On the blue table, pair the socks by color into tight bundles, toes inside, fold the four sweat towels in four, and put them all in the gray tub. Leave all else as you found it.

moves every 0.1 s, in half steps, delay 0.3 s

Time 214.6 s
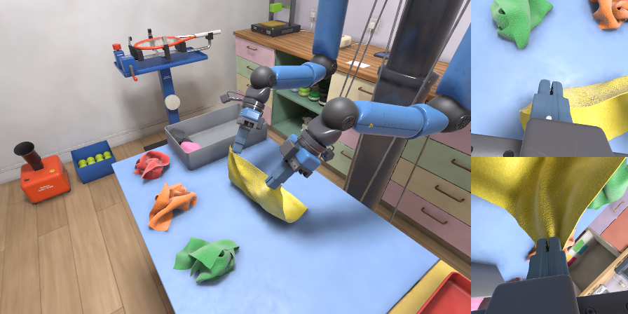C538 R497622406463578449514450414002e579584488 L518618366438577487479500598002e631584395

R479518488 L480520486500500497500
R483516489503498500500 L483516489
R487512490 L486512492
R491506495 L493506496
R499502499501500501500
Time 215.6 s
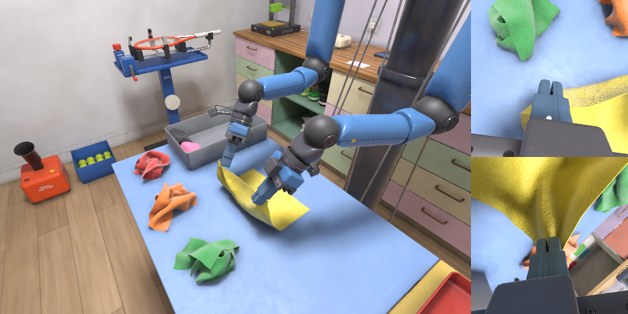C538 R490628402464579450517453413002e572584482 L511625361440579487479500598002e623583392

hold
hold
R507502504 L510502504
R513504507500498500500 L521506507501498499500
R517506508 L528510508
R521510509 L531510511
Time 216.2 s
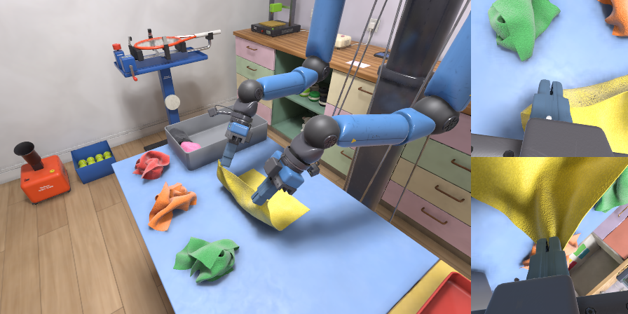C538 R490629402464579450517453413002e572584483 L512625362440579487479500598002e624583392

R526510511501498499500 L533512512500498497500
R526510514501496499500 L534514513500496497500
R524512515 L534514516
R523514514503498500500 L531514516500498500500
R526516516503496500500 L530518518501498499500
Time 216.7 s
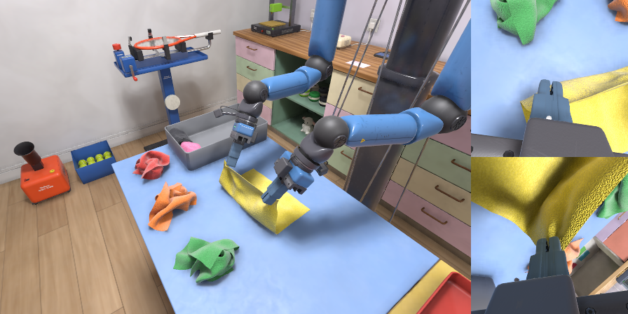C538 R496631405466580450518453413002e577584486 L521629365442580486477500597002e632584395

R527516518501496499500 L531520519
R529518519501496499500 L533522521500500497500
R527518518501496499500 L533524521500500497500
R527520518503496500500 L530524521500500497500
R527520518503496500500 L529524519500500497500
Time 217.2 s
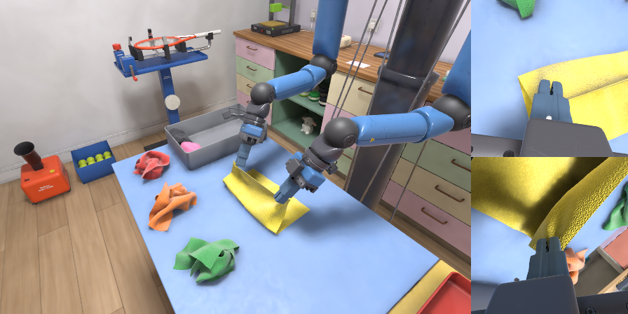C538 R503636409468581450520455413002e582584491 L529634370443581486476500597002e641584397

R523520517503496497500 L526522516503500497500
R519518515 L522520515
R519518515503498500500 L520522514500500497500
R519518512503496500500 L517522511500500497500
R516516512 L517522511500500497500
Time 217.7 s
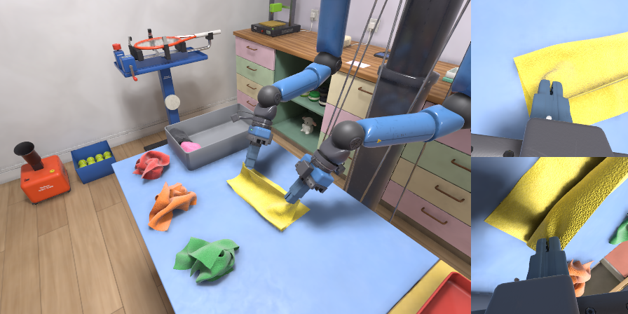C538 R510641414471582451523456413002e587583495 L537640375445582487476499597002e647583398

R514516514501498499500 L516520512500500497500
R513516512 L514518511
R513514510501498499500 L513518510501500499500
R511512508503498500500 L510516507
R509508508503498500500 L507510507
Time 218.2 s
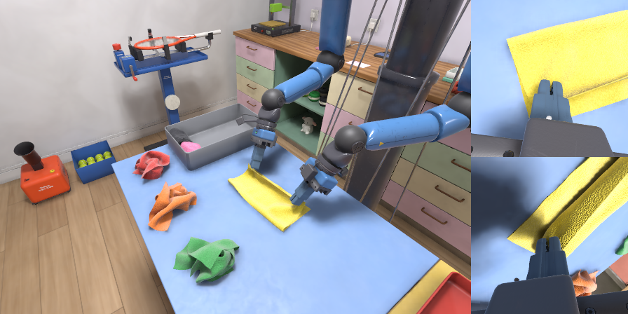C538 R514645417472583451524457413002e590582498 L541646378446583487476500597002e651583398

R504504504 L504504504
hold
hold
hold
R501500501 L501504501
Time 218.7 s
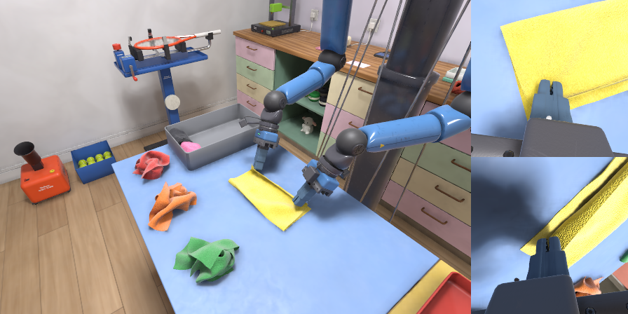C538 R516648419474584452525458413002e591582499 L543648380447584487476500597002e652583398

R504502504500500500510 L504504501499500499510
R506502506500500500504 L506504500499500499505
R503502506500500500508 L504502501500500500509
R501500504 L504502501
R500500503500500500508 L504500499500500500517
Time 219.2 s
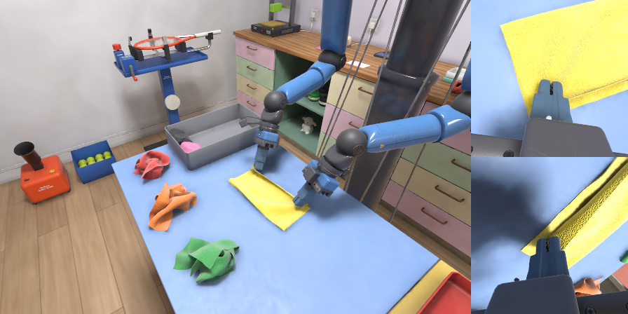C538 R517648420474584452525458413002e591582499 L544649380447584487476500597002e652583398

R500498503 L504498496
R500498503500500500515 L504498496500500500522
R502496507 L506498497
R504494513 L510494496
R509488522 L515486495
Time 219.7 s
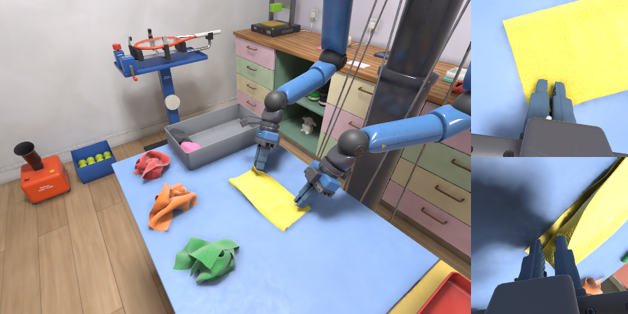C538 R517648421474584452525458413023e592581499 L545649379447584487476500597025e653582398

R510482530500500500504 L521480498500500500503
R509480525 L521476498
R505480518 L517476494
R502478513 L517476491
R500474511 L514474491
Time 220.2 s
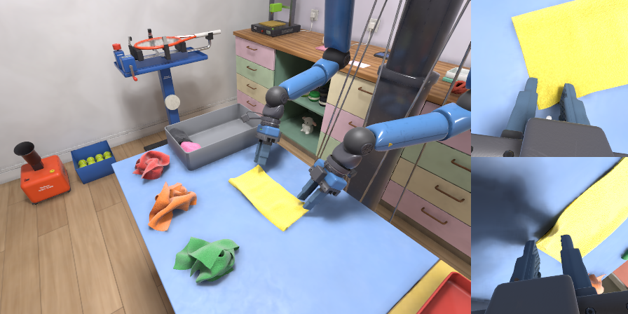C538 R519645426474584452525458413027e597580502 L549646379447584487476500597028e658581400

R500474508 L514474491
R499476507500500500503 L513476493
R499478507 L511480494
R500482506 L510484496
L506490497
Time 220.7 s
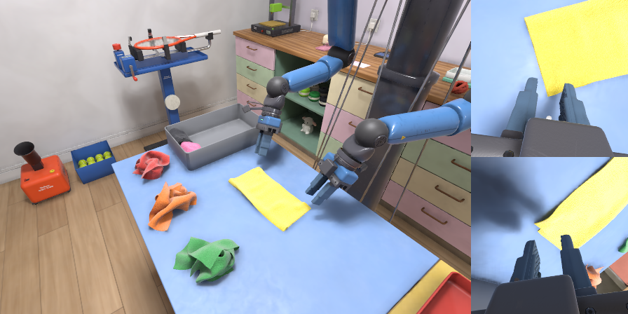C538 R519638430474584452525458413027e601579502 L553638376447584487476500597028e662580402

R500498500
hold
hold
hold
hold
R499498499500508497500 L499498496501500499500
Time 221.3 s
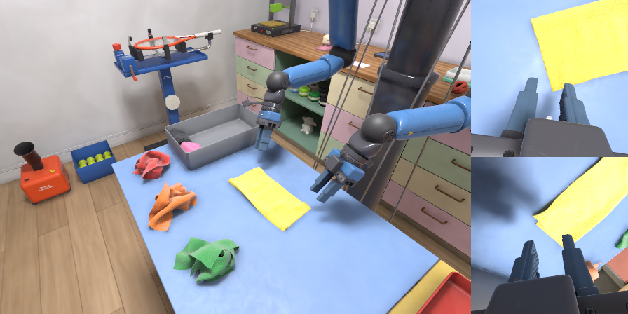C538 R519635430474584452525458413030e601579502 L555636376447584487476500597028e663580403

R497498497501516493500 L500496492
R496498496500520492500 L501494490501498499500
R494498497498520490500 L501494490500498497500
R493496496500522489500 L501494487500498497500
R493496496500526489503 L503494486500498497500
R493496496500528489500 L501492484501498496500
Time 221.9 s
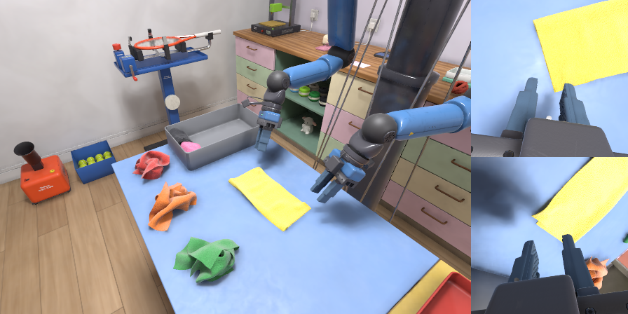C538 R519635430473585455512457411030e599579502 L555635374448585487475500597028e662580403

R493496496500528489500 L501492484
R491494495501528487500 L500492486501498499500
R491494495500530486500 L501492484501496496500
R491496495500532486500 L503492483
R491496495500532486500 L503492483500498497500
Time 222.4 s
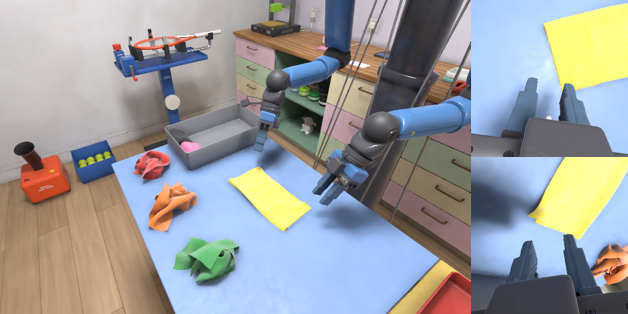C538 R516634429472588462484457411033e594581501 L555633370451586487474499597028e659581404

R493496496500532486500 L500492483501496496500
R491496495498532484500 L500492483
R491498495500532483500 L500492483501498496500
R491498495501534484503 L500492483501498496500
R491498495500534486500 L500492483501498496500
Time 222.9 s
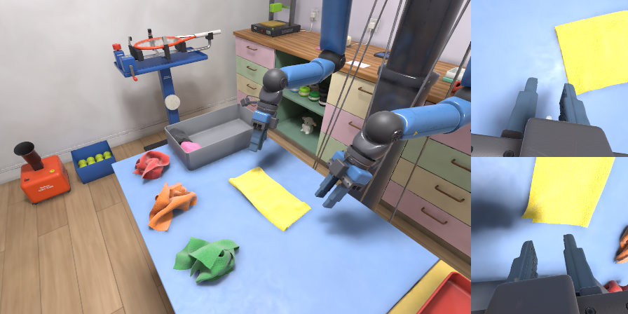C538 R514633427474592470452461421033e589582497 L555631365454588487471499596028e656582405

R491496495500532486500 L500492483501496496500
R493496496500530486500 L498494484
R494498494500530486500 L498494484500498497503
R493500493500532489500 L497494486501498496500
R491500495501532490500 L495494485501500496500
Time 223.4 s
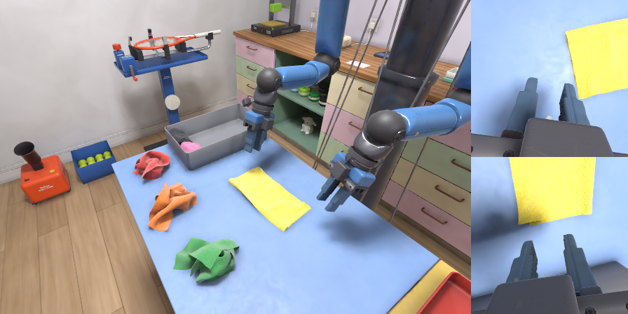C538 R512632425479595478425470441036e582584492 L555629361458590487468499595028e651582404

R491500495500530492500 L495496485501502496500
R493500493501532493500 L494494483501502496504
R493502493501534493500 L491494483501502496500
R493504493501534493500 L491494483501502496500
R493504493501536493500 L490496482500502494500
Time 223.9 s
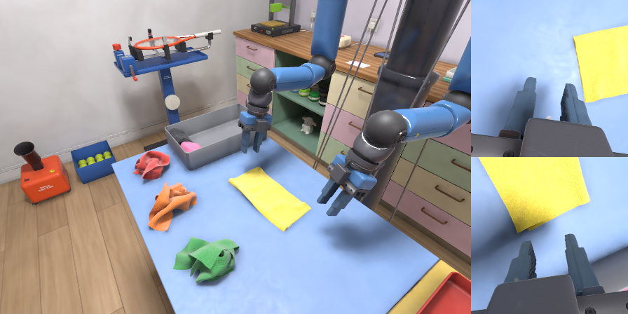C538 R509632424483597484407479470036e577584487 L554628356462592488469499595032e646583402

R493504493501536493500 L488494480
R493504493501536493500 L490494482501502496500
R494506492501536493500 L490496482501502496503
R494506492501536493500 L487496482501502496500
R491506492501536493503 L485494480501502496500
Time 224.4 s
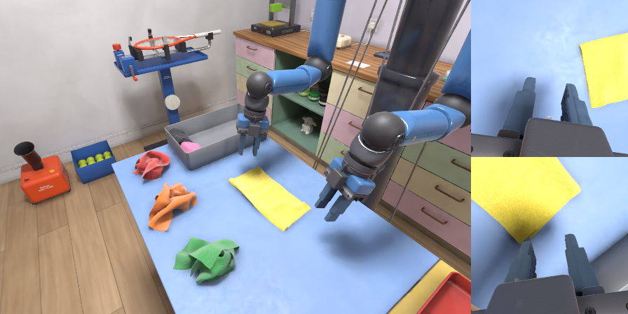C538 R507633422485598490401485500036e573584482 L552626351465593489470500595032e639584398

R493506493501536493500 L485494480501502496500
R494504492501536493500 L487496482501502496500
R494506492501534493500 L487496482501502496500
R494506492500532494500 L488496483501502496500
R496506493500532494500 L488496483501502496500
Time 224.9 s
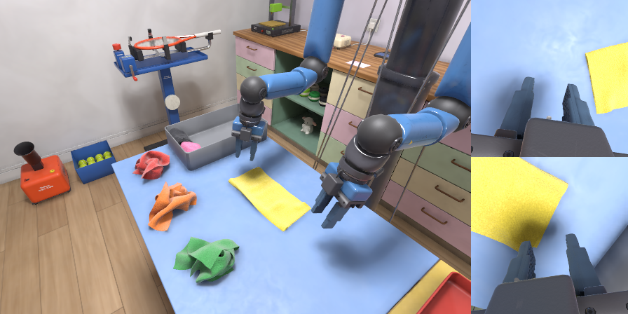C538 R506635420490599496407492535039e568583477 L548625346469595491472500596035e631584393

R496506493500530494500 L488496483500502497503
R496504493500528494500 L490496485500502497500
R494504494500526494500 L491496486501502496504
R494504494500522494500 L491496489
R496504496501520496500 L491496489500502497500
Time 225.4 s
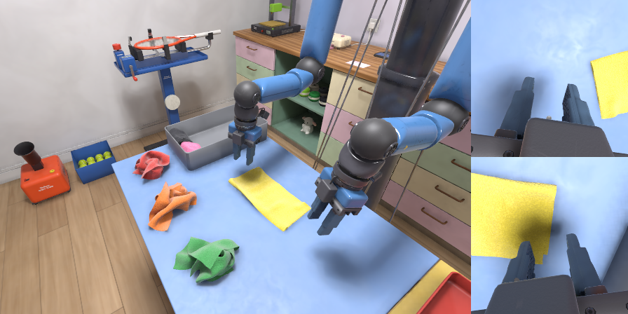C538 R504637417496600499423497564039e564583474 L544624340472596493474500597036e625583389

R496502496501518496500 L493498490
R499502496500516497500 L494498492
L497498494500500500500
R500500500500502500500
hold
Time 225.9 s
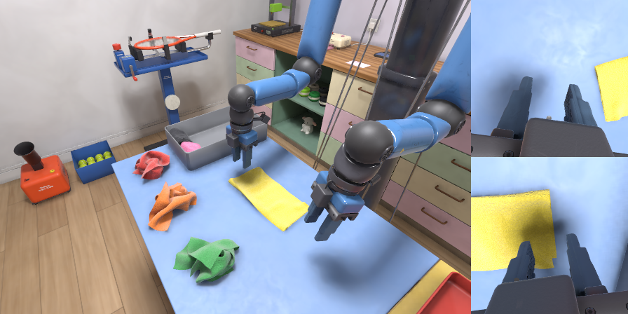C538 R503638416500600500437500577039e561582471 L542624337475596494476500597039e621582386

hold
R506508497
R511516494500502500500
R514520491500504500500
R514522491500504500497
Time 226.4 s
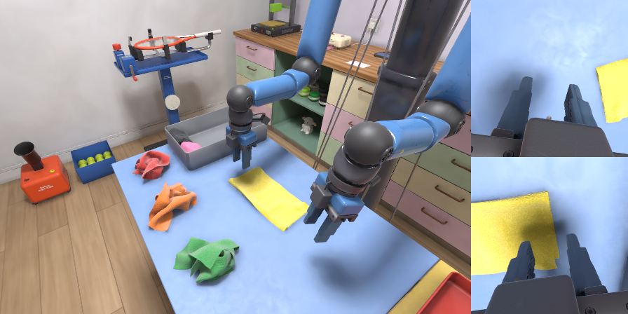C538 R503640415500600500438500578039e561582471 L542623337475597494476500597039e621582386

R513522493
R508522494
R506524497
R504524499
R503522500
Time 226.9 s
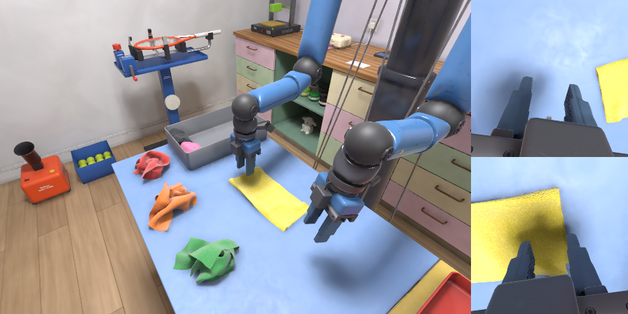C538 R506645413500600500440500580036e562582471 L542623337475597494476500597039e621582386

R501516499
R500508500
R500502500
hold
hold
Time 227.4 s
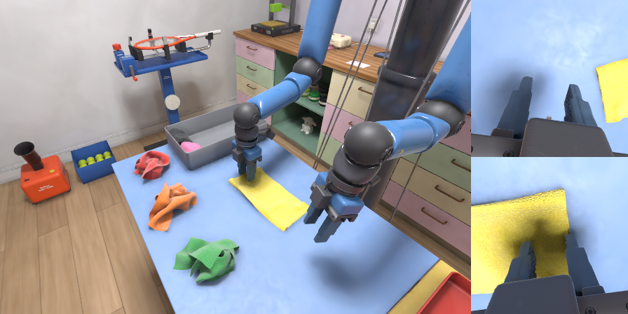C538 R507650413500600500439500580036e561582471 L542623337475597494476500597039e621582386

hold
R500502500
R500506500
R500506500
R500506500
R500506500
R500508500
